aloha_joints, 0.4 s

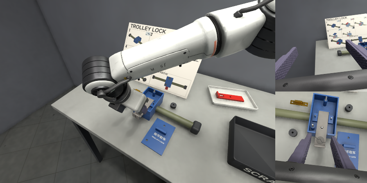R joints 110 1 -108 99 -95 91 133, 456 -19 889, 41 -31 -86, -60 -80 0, 51. L joints -14 42 56 114 114 -70 139, 426 414 1057, 81 -58 -7, -58 -81 3, 128. Torso joints 279. Base. Camera 153 -4 1253, 73 -3 -68, -5 -100 0
[-0.250, 0.729, 0.979, 1.996, 1.984, -1.216, 2.421, 1.00, 1.929, 0.012, -1.879, 1.732, -1.653, 1.587, 2.317, 0.40, 0.279, 0.000, 0.000, 0.000]

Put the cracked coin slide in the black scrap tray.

[-0.249, 0.729, 0.979, 1.996, 1.984, -1.216, 2.421, 1.00, 1.887, 0.001, -1.915, 1.732, -1.694, 1.557, 2.342, 0.40, 0.279, 0.000, 0.000, 0.000]
